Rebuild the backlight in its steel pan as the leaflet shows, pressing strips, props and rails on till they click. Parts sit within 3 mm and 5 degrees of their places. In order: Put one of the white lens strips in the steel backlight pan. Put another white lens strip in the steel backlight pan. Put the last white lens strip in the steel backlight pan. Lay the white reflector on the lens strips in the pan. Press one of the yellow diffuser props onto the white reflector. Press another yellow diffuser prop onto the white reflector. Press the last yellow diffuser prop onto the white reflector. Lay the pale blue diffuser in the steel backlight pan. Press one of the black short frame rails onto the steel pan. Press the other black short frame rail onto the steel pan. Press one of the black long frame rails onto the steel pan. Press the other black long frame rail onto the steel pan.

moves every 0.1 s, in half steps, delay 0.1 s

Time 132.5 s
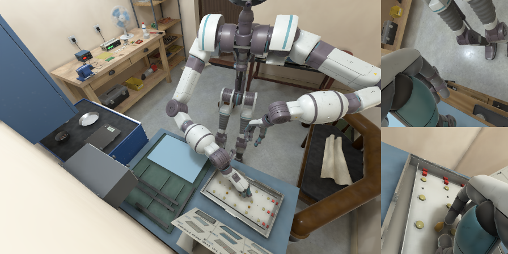C548 R545743344508599488557486419008t524538633i526579635m508554593e458688463 L569703400479590462538471412033t521468653i530415655m506415654e696629400

R512494504483508534500
R510498503483508534500
R511500501484506532500
R508500502484506532500
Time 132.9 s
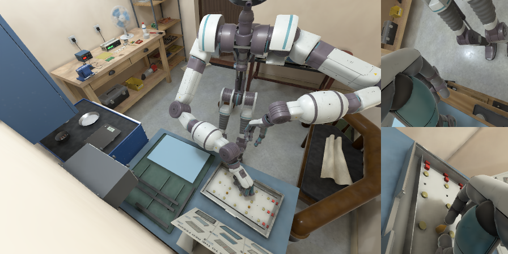C548 R546743344486596478555489417008t524538633i526579635m508554593e463692463 L569703400479590462538472412033t521468653i530415655m506415654e696629400

R510502503483506534500
R510502503484506532500
R506500501489504521500
hold
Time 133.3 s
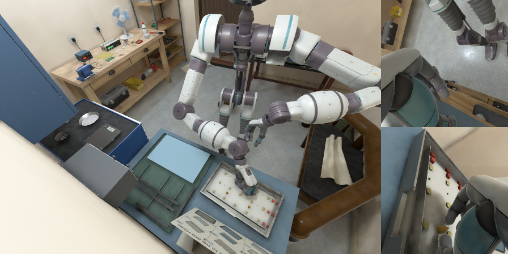C548 R547742344467589469554491416008t524538633i526579635m508554593e469695463 L569703400479590462538471412033t521468653i530415655m506415654e696629400

hold
Rt500501500i500498500
Rt500505500i500495500
hold
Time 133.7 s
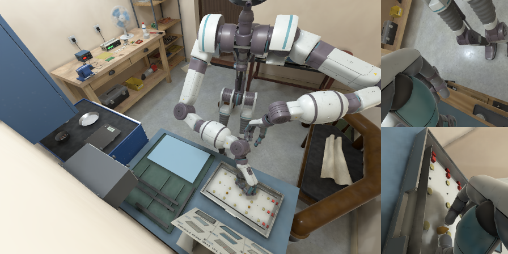C548 R547742344466589469554492416006t524540633i526577635m508554593e469695463 L569703400479590462538471412033t521468653i530415655m506415654e696629400

Ri500495500
Rt500502500i500495500
Rt500503500i500495500
Rt500503500i501495500
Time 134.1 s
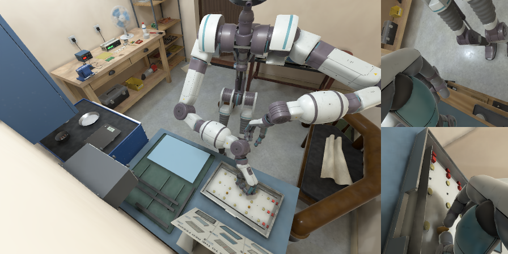C548 R547742344466589469554492416000t524544634i527571636m508554593e469695463 L569703400479590462538471412033t521468653i530415655m506415654e696629400

Rt500504500i501495500
Rt500500499i500499499
Rt501502498i500498498m500500497
Rm500499496
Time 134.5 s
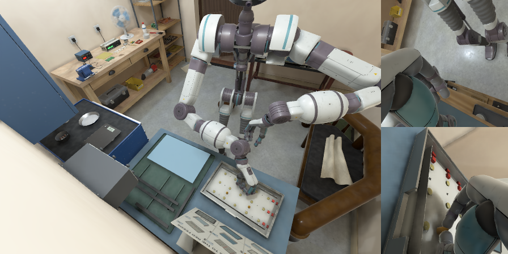C548 R547742344466589469554492416000t524544633i527570636m508554592e469695463 L569703400479590462538471412033t521468653i530415655m506415654e697629400

Rt501504498i501496498m500500496
Rm500500496
Rm501500496
Rm501500496
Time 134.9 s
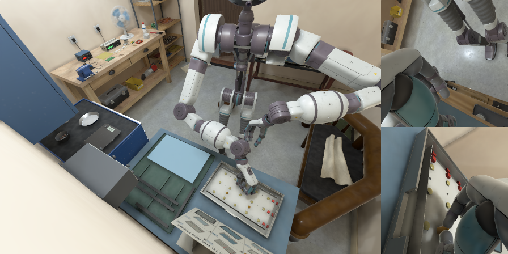C548 R547742344466589469554492416000t524544633i527570635m509554587e469695463 L569703400479590462538471412033t521468653i530415655m506415654e696629400

Rm500500496
Rm500500497
Rm500501497
R502498501
hold
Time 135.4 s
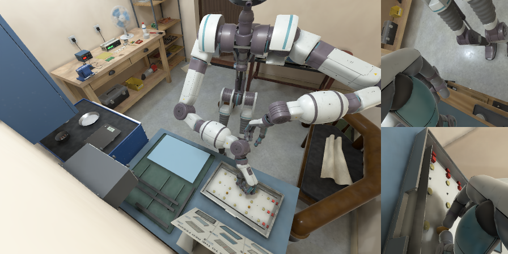C548 R547742344466589469554492416000t524544633i527570635m509555582e469695463 L569703400479590462538471412033t521468653i530415655m506415654e696629400

hold
hold
R499506502t501506497i501494497
R500514500t501509496i501491496
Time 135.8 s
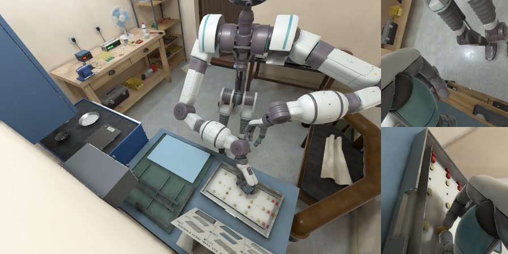C548 R547742344466589469554492416000t524544633i527569635m509555581e469695463 L569703400479590462538471412033t521468653i530415655m506415654e696629400

R500520500m500501499
R500522500m500501498
R500522500i502491495
hold
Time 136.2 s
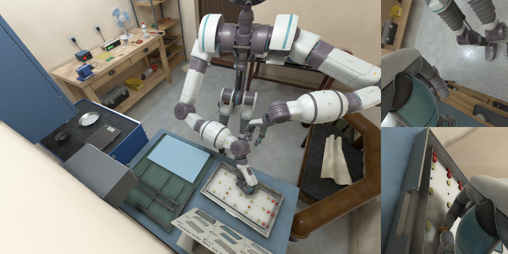C548 R547743344466589469554491416000t522545633i527569635m509556580e470695463 L569703400479590462538471412033t521468653i530415655m506415654e696629400

R499512502e495498497
R499502502502500501500
R499494502
R499488502
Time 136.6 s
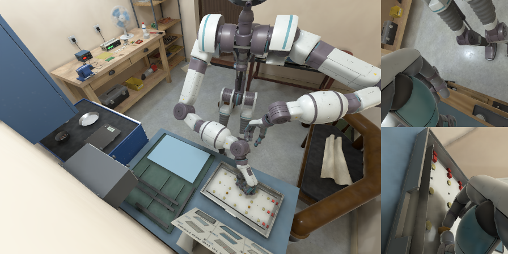C548 R547743344466589470554492416000t522545633i528570635m509556579e469695462 L569704400479590462538472412033t521468653i530415655m506415654e697629400

R500488500
hold
hold
hold
